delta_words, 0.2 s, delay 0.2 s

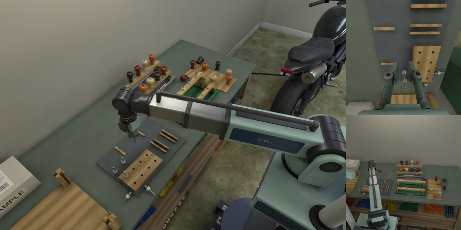R -178 750 557, 0 100 0, 82 0 -58, 24. Base. Camera 1732, -1 74 68, 100 1 0

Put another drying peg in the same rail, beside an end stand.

R left 47 down 28 near 68 tipaway 0 B500500500
